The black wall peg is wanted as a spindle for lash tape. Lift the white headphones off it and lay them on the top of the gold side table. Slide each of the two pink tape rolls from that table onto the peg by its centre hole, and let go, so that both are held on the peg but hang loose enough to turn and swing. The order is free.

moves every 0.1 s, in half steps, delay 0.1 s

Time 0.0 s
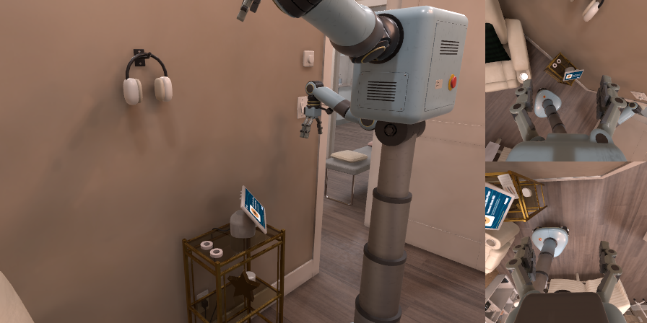C517 R583585651501600500574499567104e633555594 L500466499458582538519466592104e524464412

hold
R500502500 Le500502500
R500508500 L502506500e500506500
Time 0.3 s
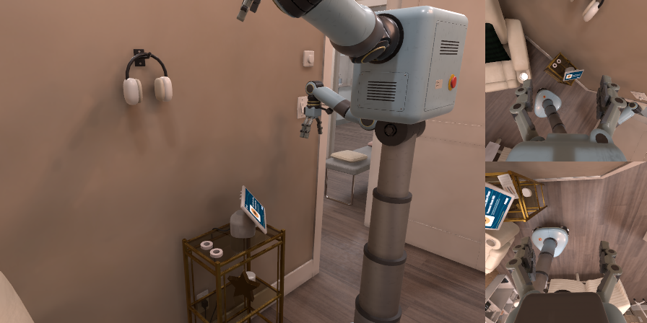C517 R583585651501600500574499567104e633555594 L500466499458582538519466592104e524464412

R500514500e500514500 L502514500e500514500
R500520500e500522500 L500520500e500520500
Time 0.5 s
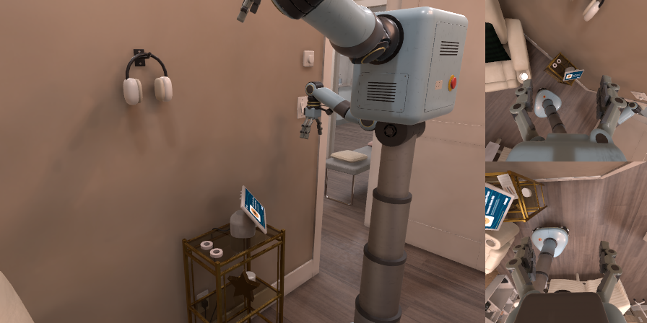C517 R583587651501600500574499567104e633556594 L500467499458582538519466592104e524466412

R500524500e500526500 L500524500e502526500
R500530500e500532500 L500530500e502532500
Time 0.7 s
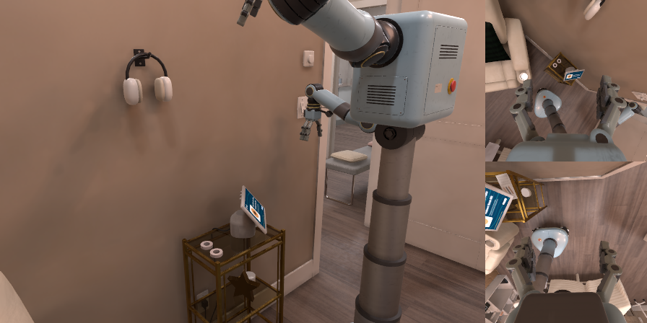C517 R583590651501600500574499567104e633559594 L500470499458582538519466592104e524469412

R500536500e500538500 L502538498e496542501
R500544500e502544500 L502544498e489554506
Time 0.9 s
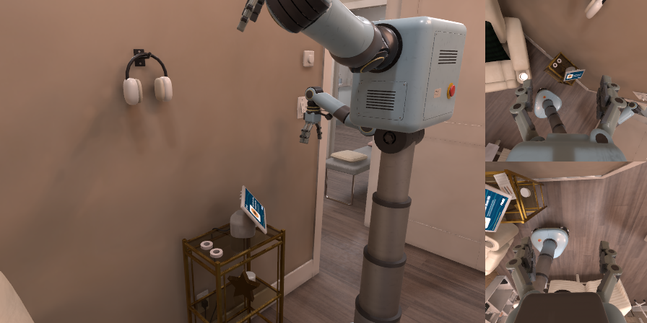C517 R583594651501600500574499567104e633563594 L500474499458582538519466592104e523473412

R500548500e502546498 L500548500e473570516
R500550500e504544497 L498550500e451586532
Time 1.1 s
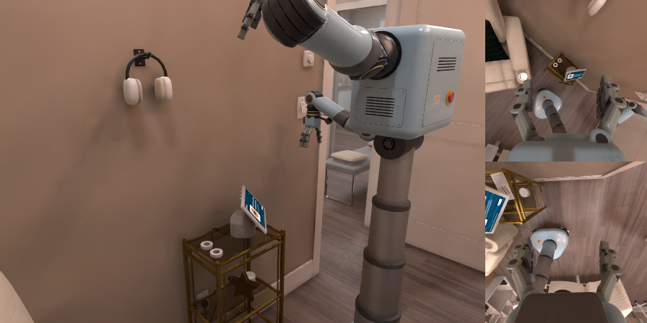C517 R583599651500600500574499567104e633568594 L500480499458582539519466592104e521481414

R500548500e502542498 L500548500e457578531
R500542500e502542498 L500542500e489550508
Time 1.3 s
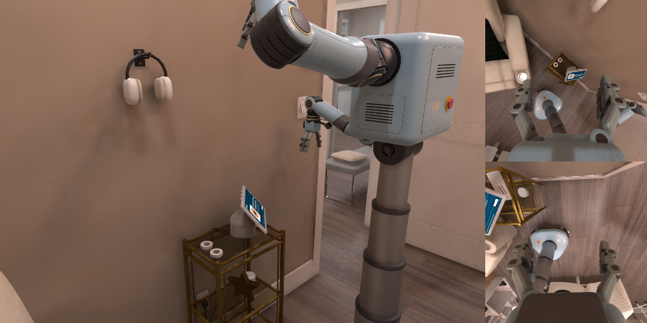C517 R583605651501600500574499567104e633573594 L500485499458582539519466592104e515490418

R502538500e500542500 L502540498e504536497
R504538497e500542500 L504540497e504536497
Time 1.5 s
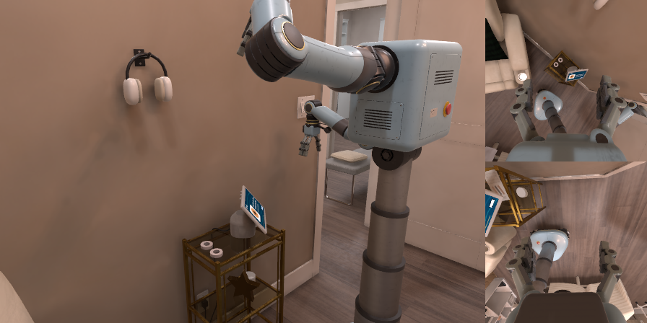C517 R583609651501600500574499567104e633577594 L500489499458582538519466592104e516494417

R502542500e500542500 L502540498e498542502
R500544500e500542500 L500542498e491548508
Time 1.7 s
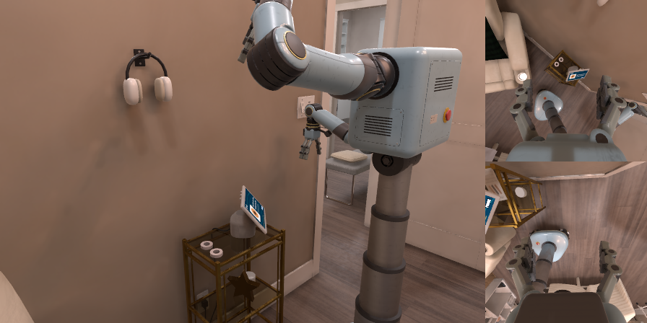C517 R583615651501600500574499567104e634582594 L500495499458582538518466592104e516499418

R500544500e500544500 L498544500e489550508
R500546500e500544500 L500544500e493548507
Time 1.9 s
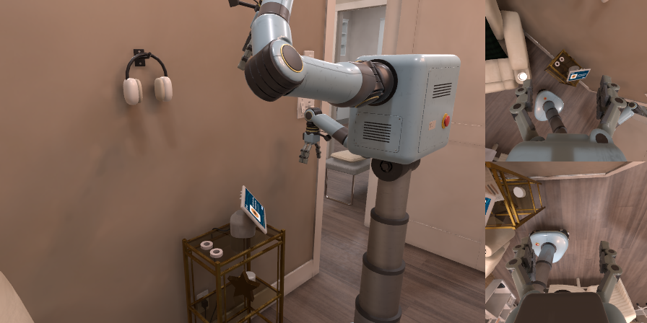C517 R583619651501600500574499567104e634587594 L500499499458582538518466592104e514505419

R502544498e500544500 L502540500e509534492
R502544498e500542500 L502542500e496544503
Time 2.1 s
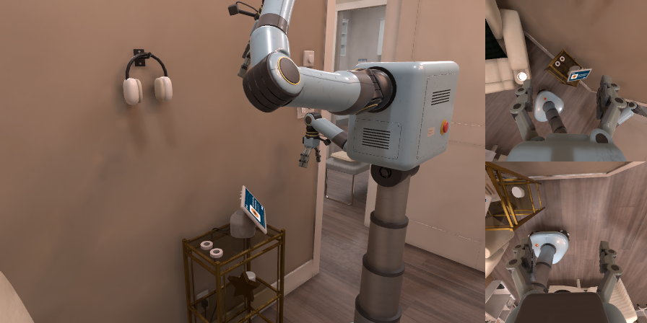C517 R583624651501600500574499567104e634592594 L500504499458582538518466592104e515509418

R502544500e498542500 L502540498e496544503
R500548500498500498500e500542500 L498542500e491548508
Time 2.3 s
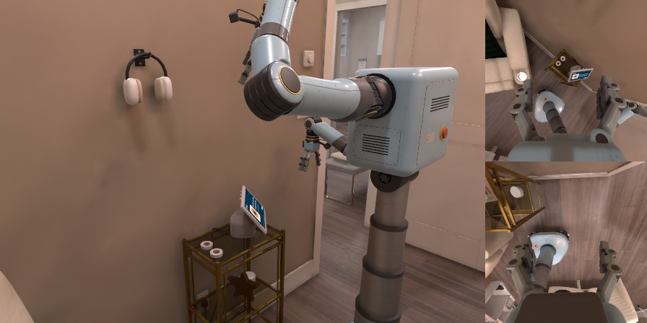C517 R584629651501600500574499567104e634597594 L500508499458582538519466592104e514514419

R502544500e498542502 L500542500e496544503
R502546498e500544500 L500544500e490550510
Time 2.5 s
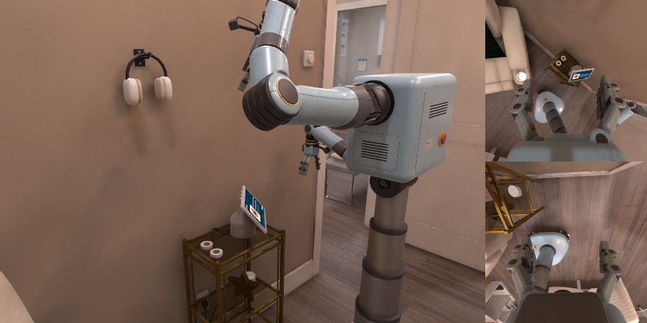C517 R584634651501600499574500567104e634601594 L500513499458582538518466592104e513519419

R502546498e500546498 L502542498e500542500
R502550498500500498500e500546498 L500544500e496544503
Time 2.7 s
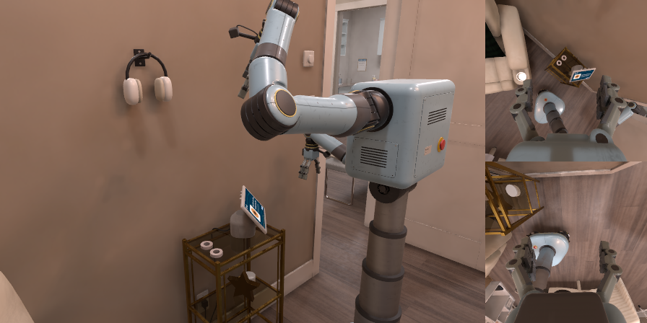C517 R584639650501600499574500567104e634607594 L500518499458582538518466592104e513525420

R502552498e500546500 L502546500e488552513
R502554498e502546500 L500546500e485554515
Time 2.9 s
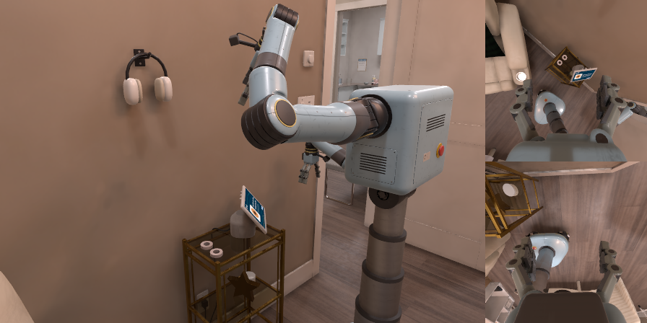C517 R584645650502600499574499567104e633612594 L500523499458582538519466592104e512530421

R502554500498500498500e502546500 L500546500e488552513
R504552499e500546502 L500546498e490550510
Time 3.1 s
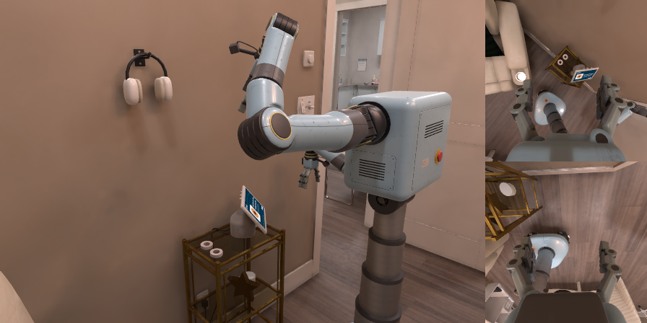C517 R584653650503600498574499567104e634617594 L500529499458583538518467592104e511536422

R504552497e502546500 L500546498e491548508
R502552498e502548498 L500544498e493546507
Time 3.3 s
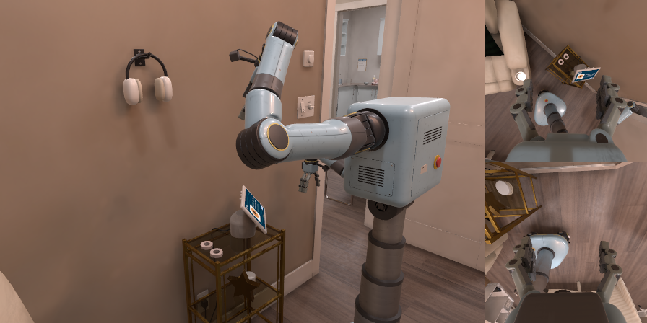C517 R584657650503600498574499567104e634622594 L500533499458583538518467593104e510542423

R502552498498500498500e500546500 L500544498e495544505
R504554497e500546500 L500546498e496544503
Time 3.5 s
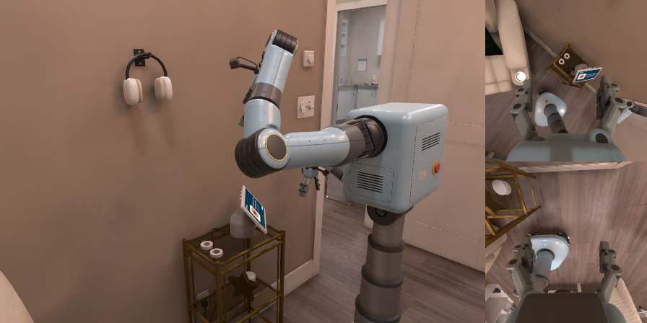C517 R584663649503600497574499567104e634628594 L500537499458583538518467593104e509547424

R504556497498500498500e502548498 L500548500e496544503
R503556495498500498500e502548498 L502548498e497544505
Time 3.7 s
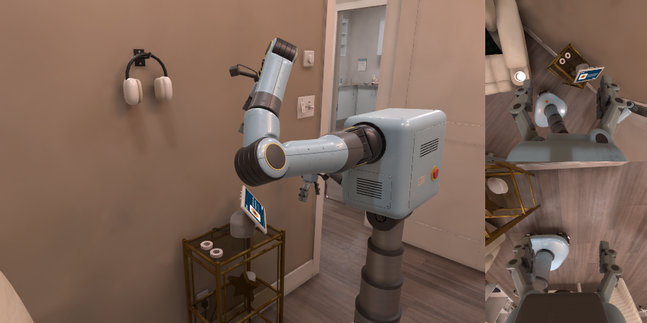C517 R585669649504600496574500567104e634633594 L500543499458583538518467593104e509552424

R503556495498500498500e500548498 L502546498e495544505
R503556495498500498500e500548498 L500546498e493546507
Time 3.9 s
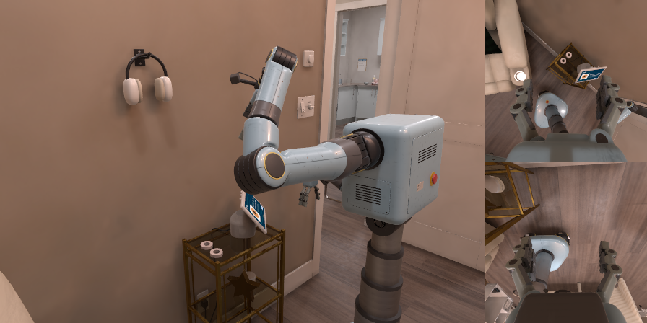C517 R585675649505600495574500567104e634639594 L500548499458583537518467593104e508557425

R504556497498500498500e500548498 L500544498e493546507
R504556497498500498500e500548498 L500544498e491546508
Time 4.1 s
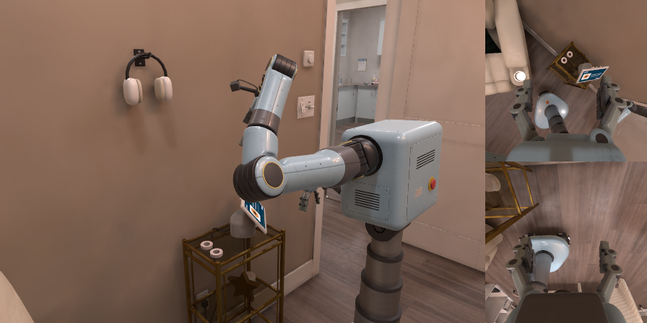C517 R585683648506600494574500567104e634644594 L500553499458583537518467593104e508562426

R505558497498500498500e500548498 L500546498e492546510
R505556495497500496500e500548498 L500542498e493546507
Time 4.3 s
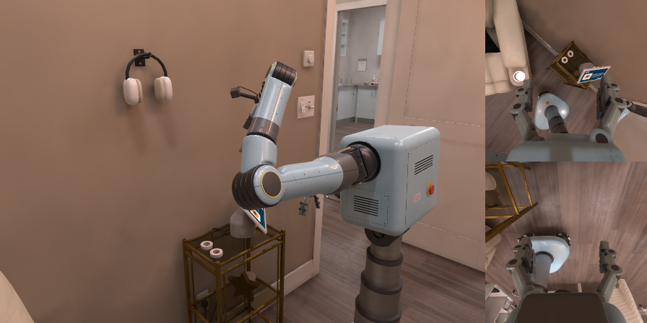C517 R586688648506600493574500567104e634650594 L500557499458583537518467593104e507568427

R505548495e500548498 L500538498e495544505
R504540497e500544500 L500532498e498538502
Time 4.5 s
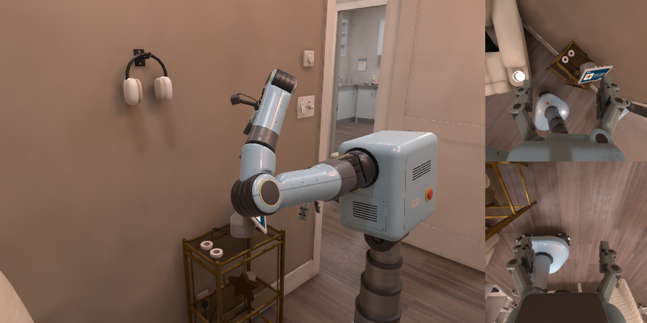C517 R586694647507599493574499567104e634655594 L500561499458583538518467593104e506573427

R504532497498500498500e500532500 L500524500500500500500e500526500
R502524498e500518500 L500518502e498516502
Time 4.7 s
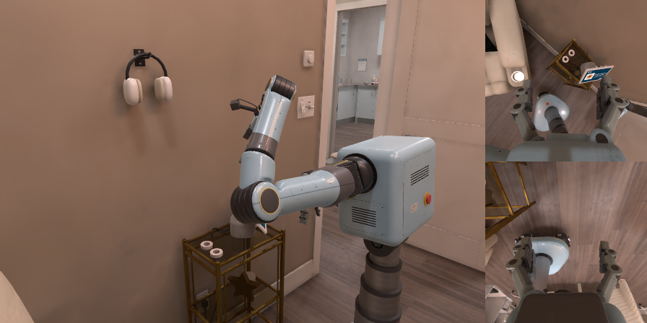C517 R587697647508599492574500567104e634659594 L500564499458583538518466592104e506576427

R502514498e500510498 L500512502e498510502
R502508498
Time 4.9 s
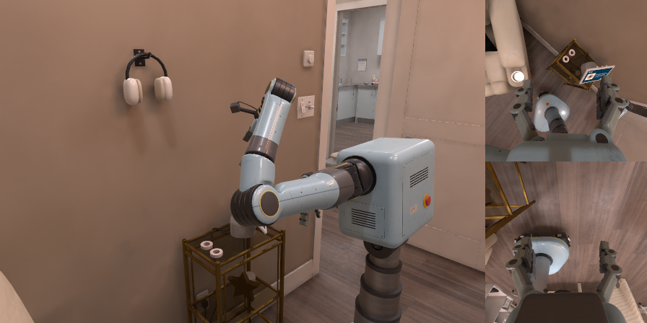C517 R587699647508599492574500567104e634661594 L500566499458583538518467593104e506577427

R500502500 L500502500
hold
hold
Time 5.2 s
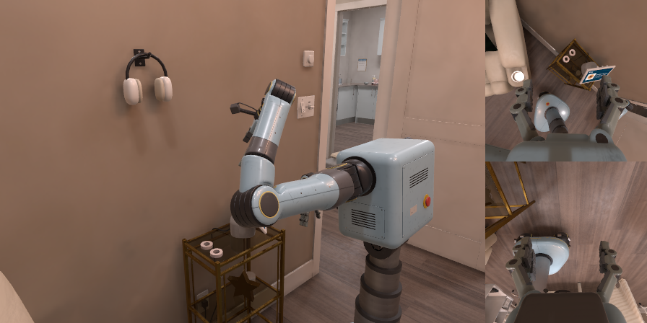C517 R587699647508599492574500567104e634661594 L500566499458583538518467593104e506577427

hold
L491502516504498501472e512492487
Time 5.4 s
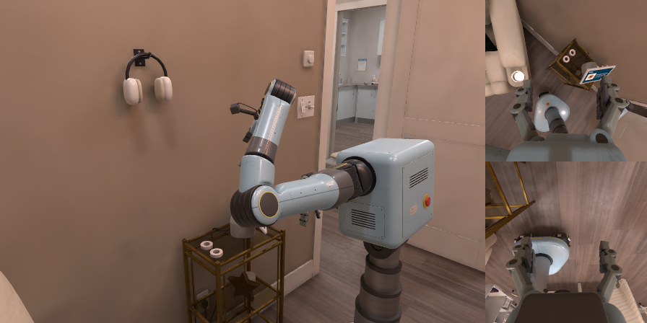C517 R587699647508599492574500567104e634661594 L500566500458583538518467593104e506577427

L478506533507496503500e513490485
L463514548510494508500e496500503
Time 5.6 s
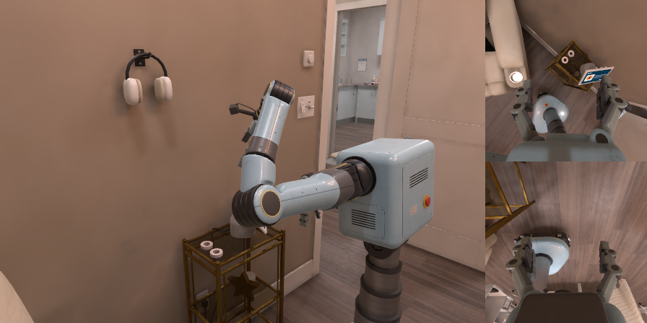C517 R587699647508599492574500567104e634660594 L497566503457581539517465592098e508576426

L449520561515492511500e495500505
L439524570515492513500e493506507
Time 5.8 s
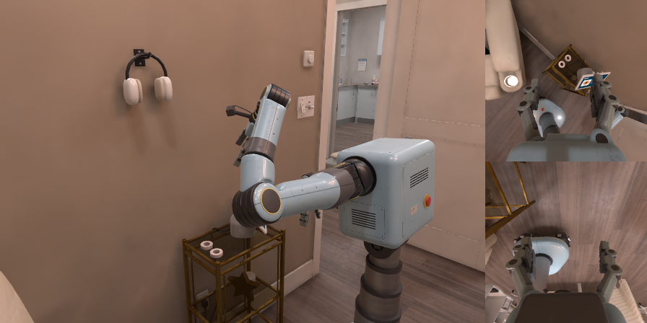C517 R587700647508599492574500567104e634661594 L492569509453578541516461591076e507576427

L438524568516494517500e490502510
L439524572517496523500e471534530
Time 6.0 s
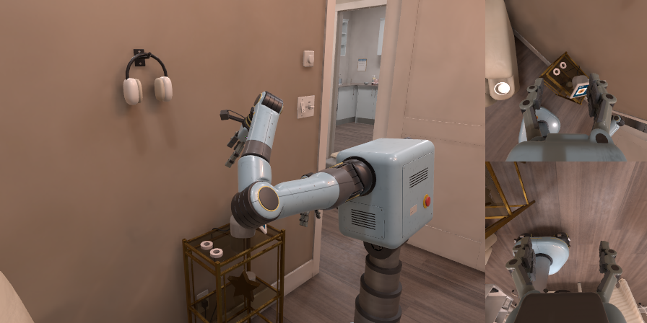C517 R587699647508599492574500567104e634661594 L484572517447573544516458589076e506576428

L439524574518500527500e462554544
L443526579516504529500e480540522
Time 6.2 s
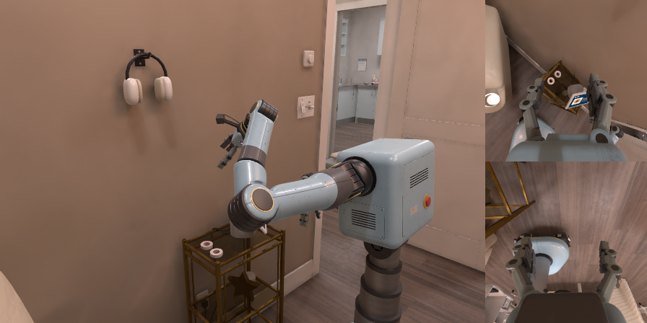C517 R587699647508599492574500567104e634661594 L477575524440565547519454587076e502583432

L448528578517508533500e492530512
L459530580517514535500e501516496
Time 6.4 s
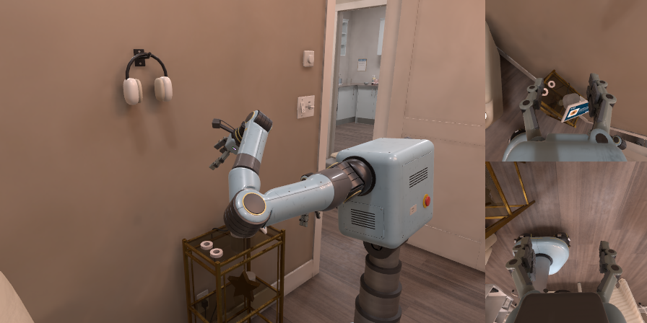C517 R587699647508599492574500567104e634660594 L471578532434554552527453584076e501586434

L466538584515522536500
L478544582515530536500e507504494
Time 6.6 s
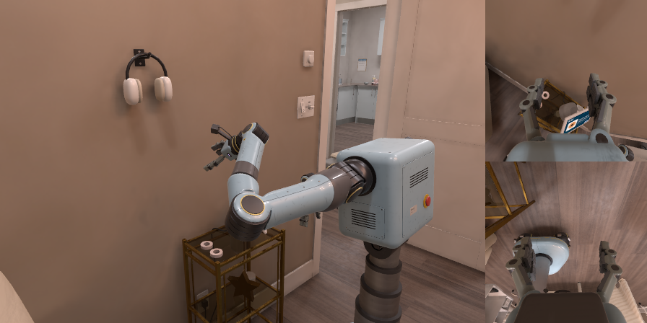C517 R587699647508599492574500567104e634660594 L467582541432543560540453579076e501590434

Re500504500 L487552578515534534500e510510488
L502554569511538533500e508498490
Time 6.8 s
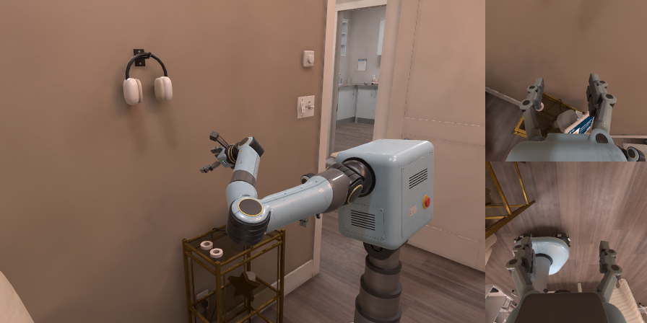C517 R587700647508599491574500567104e634662594 L465589550435531570555455571076e502590433

L505558556508538529500e508508490
L506566542505538524500e503486495
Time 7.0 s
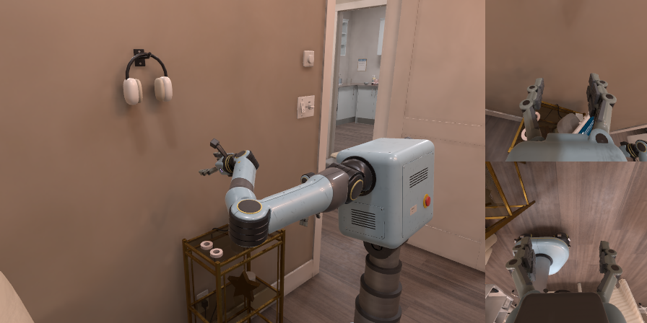C517 R587699647508599492574500567104e634661594 L466595556443522579569461561076e502591432

L506562529502536518500e501466496
L512562518499536516500e500488498
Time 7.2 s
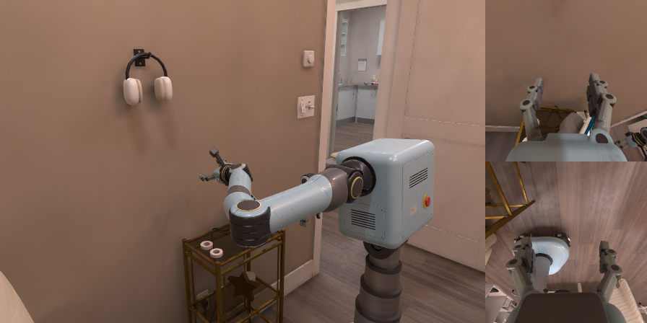C517 R587699647508599492574500567104e634660594 L466602559453518586579466550076e503587431

L506564509497532515500e502502498
L500564500493530514500e500494500
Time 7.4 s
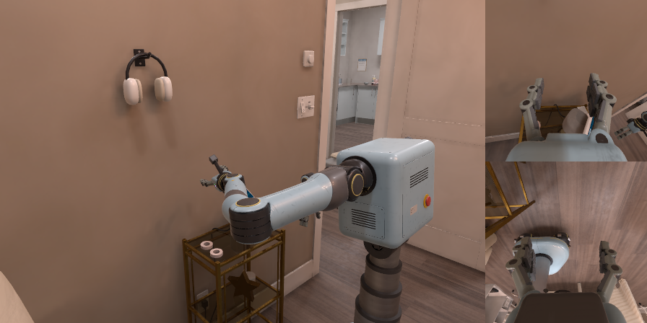C517 R587699647508599492574500567104e634661594 L467609561463516591587471540076e503588431

L500562492490528510500e502502498
L497560484487526509500
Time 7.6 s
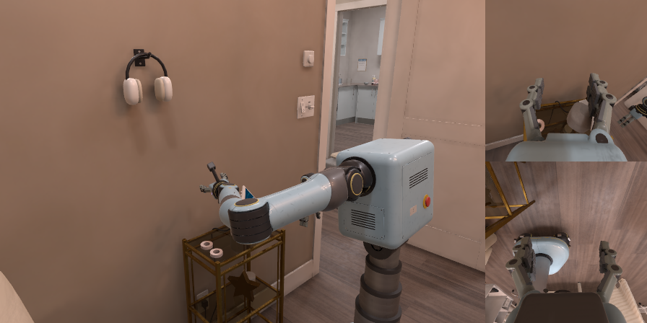C517 R587699647508599492574500567104e634661594 L467616560472518594592476532076e503589431

L492558479483524507500
L490554480483522506500e507540496
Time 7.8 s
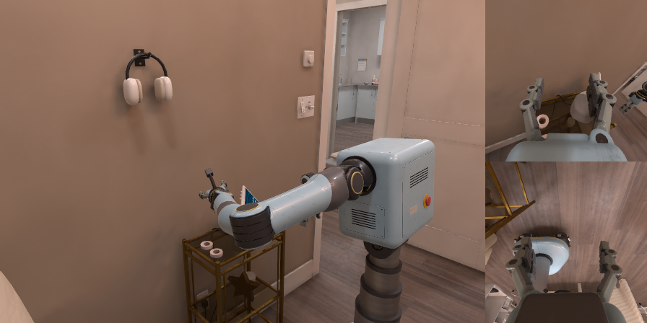C517 R587699647508599492574500567104e634660594 L466622557480523595595480524076e504592430

L485558478478520502500
L474572471465518501500
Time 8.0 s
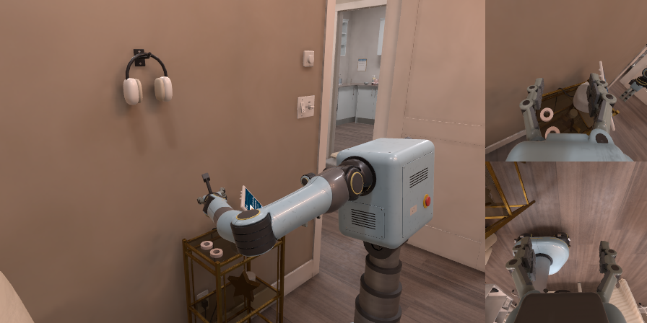C517 R587700647508599492574500567104e634661594 L465629555488530595597483518076e506600430

L467584470454514497500
L465586479445508493500
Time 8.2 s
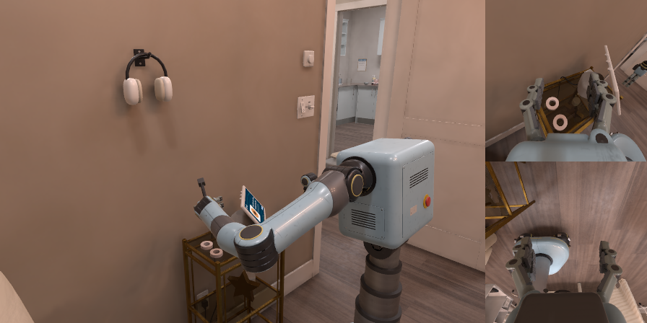C517 R587699647508599492574500567104e634661594 L461638551494545589598484515076e507613433

L469584496439498492500
L478582523435484493500
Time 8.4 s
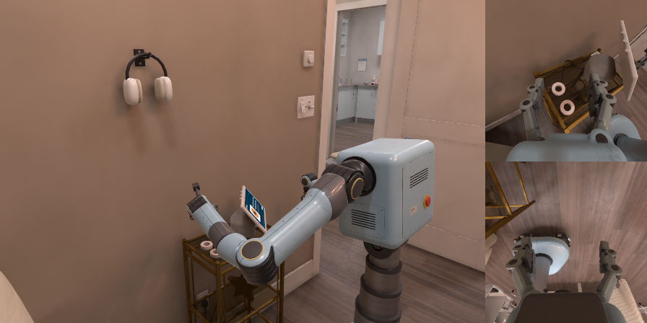C517 R587699647508599492574500567104e634661594 L457647550496564577597484518076e507627444

L493574544436474497500
L511558553445470503500
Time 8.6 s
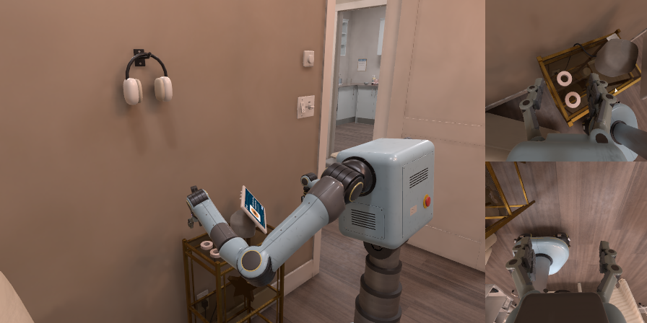C517 R587699647508599492574499567104e634661594 L456657554491580559594488531076e509640464

L522540549458470506500
L523522534473476506500
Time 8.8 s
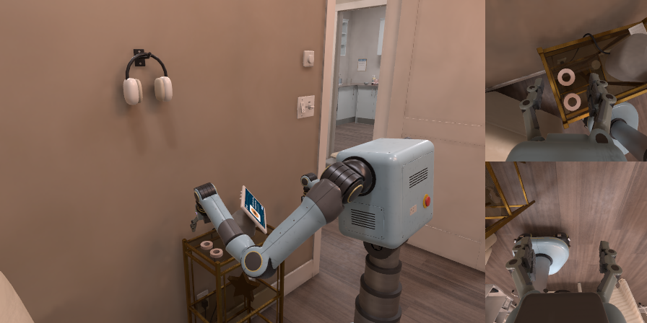C517 R587700647508599492574500567104e634661594 L458662560484588544590495543076e513648481

L517508521484484503500
L510502510492492502500
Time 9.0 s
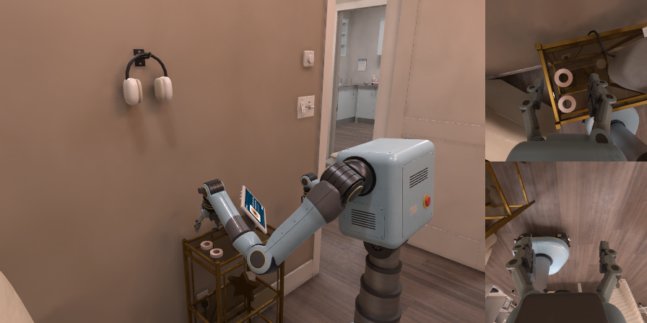C517 R587699647508599492574500567104e634661594 L460663562481591537587499548076e516650489

hold
L502500502
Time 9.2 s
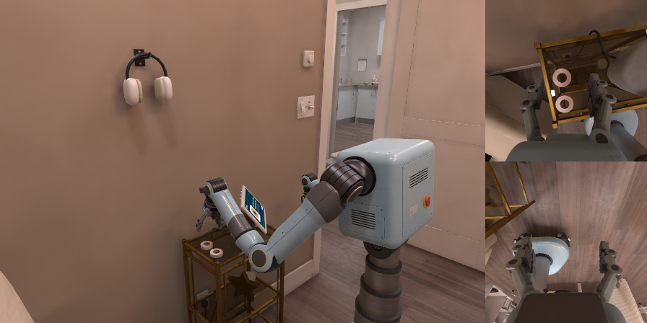C517 R587700647508599492574500567104e634661594 L461663563480591536587500550076e517651490

hold
L500498500500498500500
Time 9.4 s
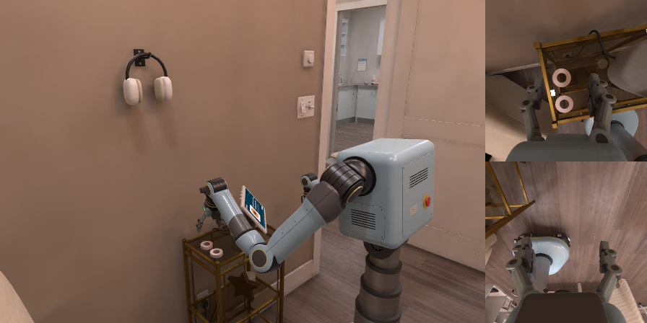C517 R587699647508599492574500567104e634661594 L461663563480591536587500549076e517651491

L500498500
hold
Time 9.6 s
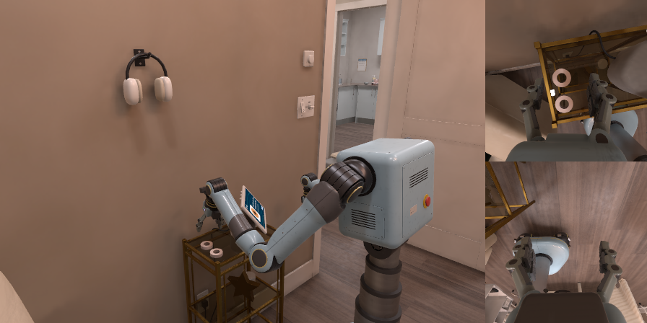C517 R587699647508599492574500567104e634661594 L461663563480591535586500550076e517651491

hold
L498514500
L494530501
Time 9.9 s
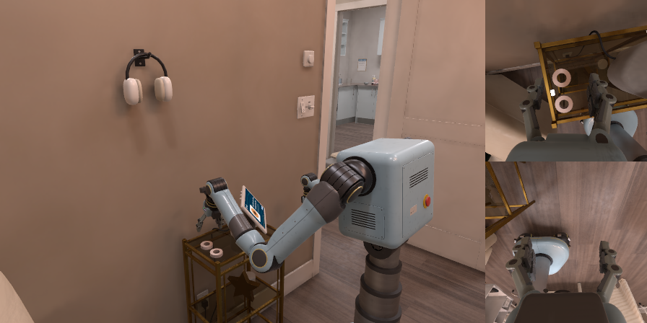C517 R587699647508599492574500567104e634661594 L461663563480591535586500550076e518651491

L488546502
L486556503
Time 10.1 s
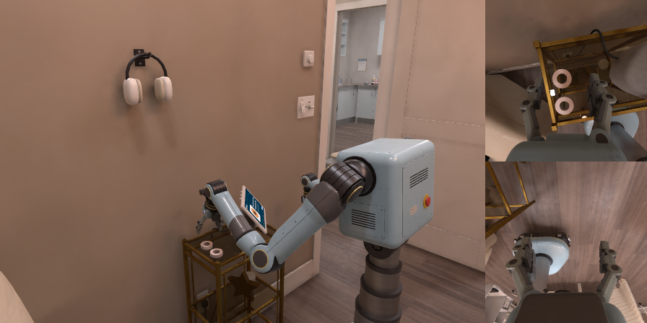C517 R587699647508599492574500567104e634661594 L459669563480591535586500550076e519652490

L488554502
L493544504
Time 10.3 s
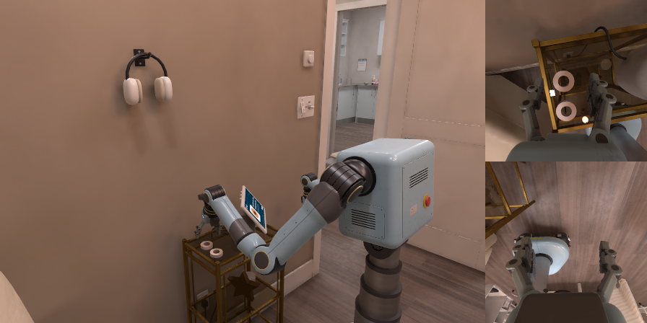C517 R587699647508599492574500567104e634661594 L458674563480591535586499550076e520653490

L495534505
L496524503
